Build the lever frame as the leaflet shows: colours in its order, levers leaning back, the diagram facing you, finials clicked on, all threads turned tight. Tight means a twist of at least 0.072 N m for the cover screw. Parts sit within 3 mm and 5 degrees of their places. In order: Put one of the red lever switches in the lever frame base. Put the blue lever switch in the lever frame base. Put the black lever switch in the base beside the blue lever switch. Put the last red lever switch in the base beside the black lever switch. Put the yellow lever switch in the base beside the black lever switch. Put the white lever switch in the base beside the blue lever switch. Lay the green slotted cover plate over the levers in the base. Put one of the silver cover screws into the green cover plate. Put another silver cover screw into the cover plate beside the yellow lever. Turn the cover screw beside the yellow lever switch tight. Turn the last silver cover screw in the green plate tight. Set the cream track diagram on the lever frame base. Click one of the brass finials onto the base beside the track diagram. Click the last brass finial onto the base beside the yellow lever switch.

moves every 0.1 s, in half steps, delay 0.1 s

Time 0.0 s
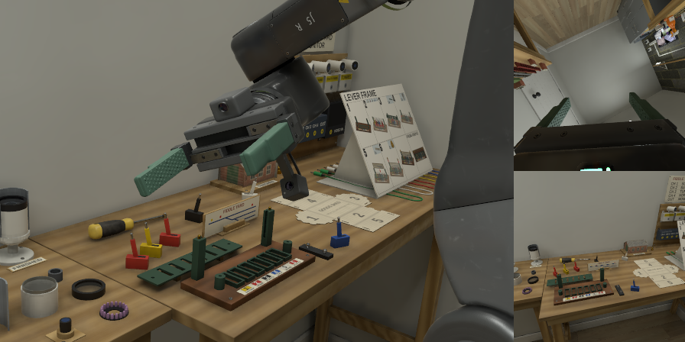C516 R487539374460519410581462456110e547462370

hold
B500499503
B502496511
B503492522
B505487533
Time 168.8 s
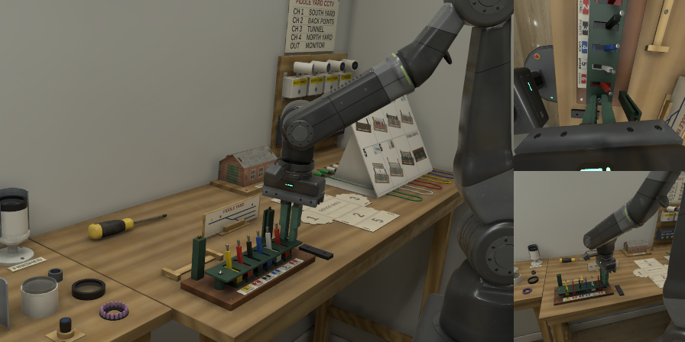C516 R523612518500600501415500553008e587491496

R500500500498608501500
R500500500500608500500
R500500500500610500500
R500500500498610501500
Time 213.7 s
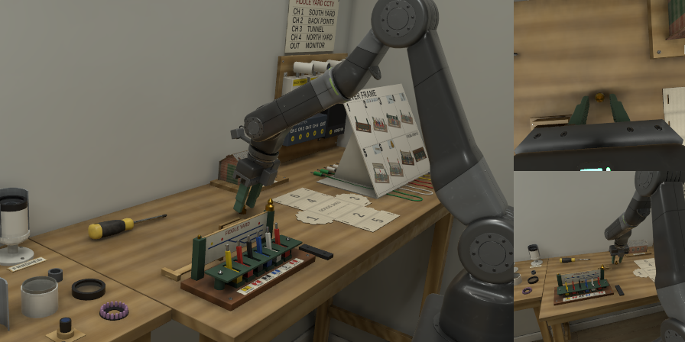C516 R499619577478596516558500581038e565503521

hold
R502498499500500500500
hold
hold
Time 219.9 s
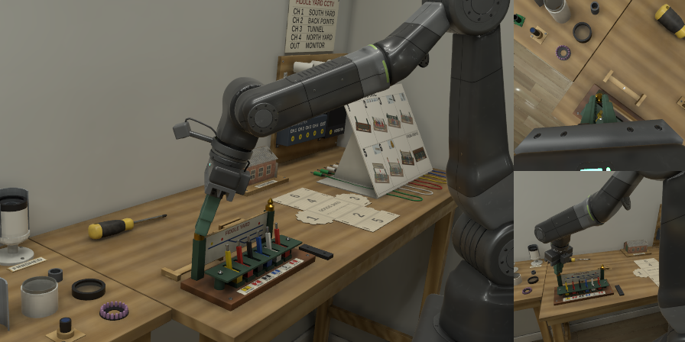C516 R482597482473596497491500600011e578494486

hold
hold
hold
hold
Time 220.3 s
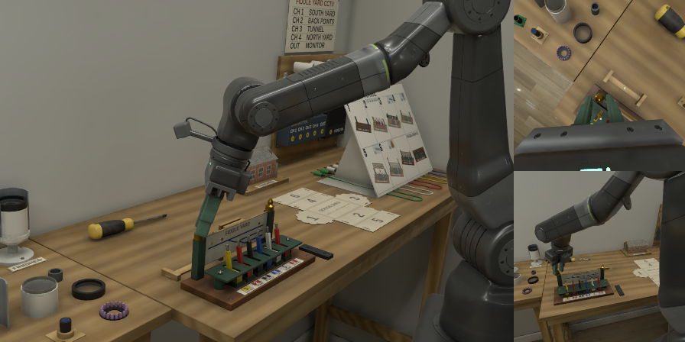C516 R482597482472596497491500600026e578494486

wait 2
R504482503
R505460502500500500505
R510438501
R512424500501500502522
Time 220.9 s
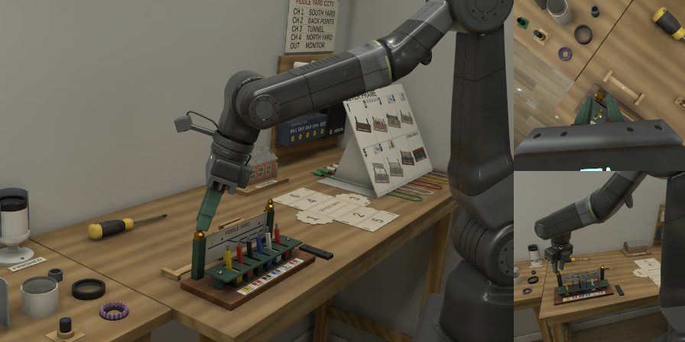C516 R482593483473596497491500600026e580493486

R529418502502500504500
R549418505500500504515
R573430508
R587446509501500502511
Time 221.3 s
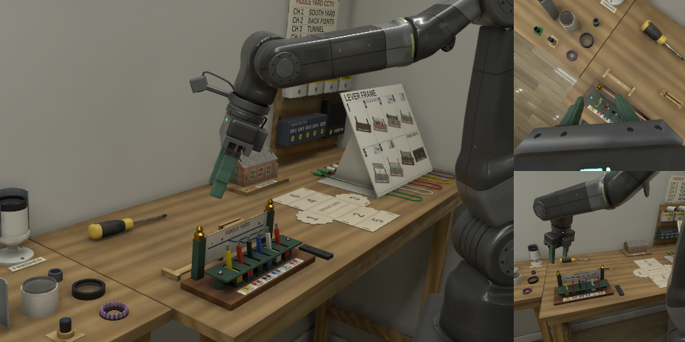C516 R488576483470595497491500600063e593489489

R587462509500500500500
R580472508499500498505
R560482506
R540488503
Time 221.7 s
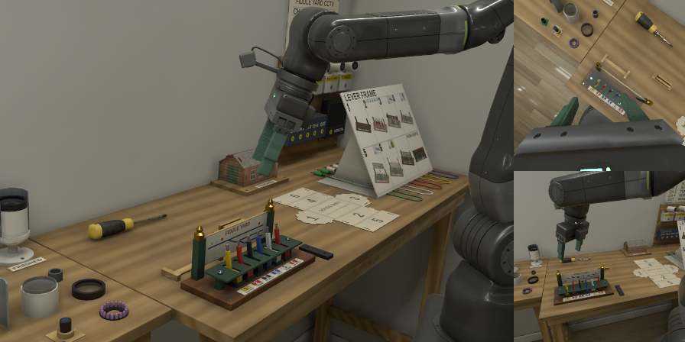C516 R507566485470595497491500600079e614487494

R522494502
R513498502
R505498502
hold
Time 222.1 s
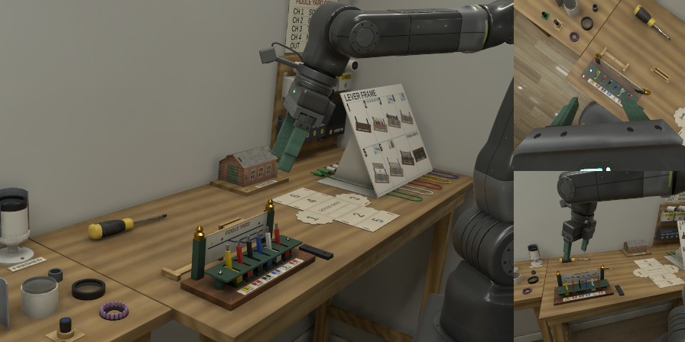C516 R513565485470595497491500600079e620488496

hold
hold
hold
hold
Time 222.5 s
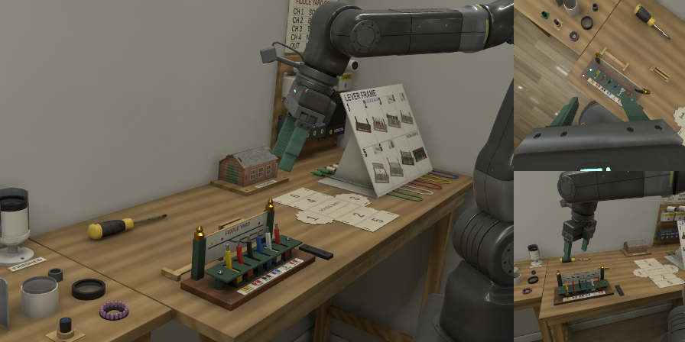C516 R513564485470595497491500600079e620488496

hold
R500500500
hold
hold
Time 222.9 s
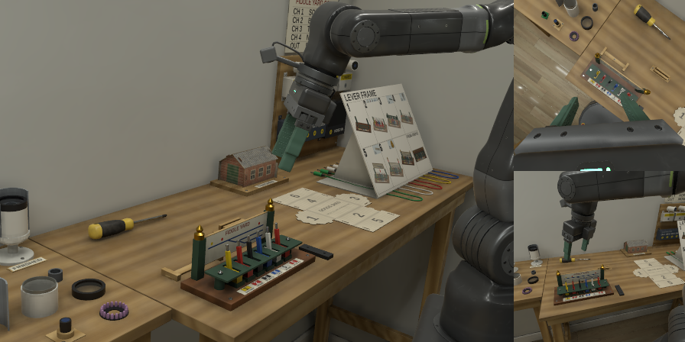C516 R513564485470595497491500600079e620488496

done
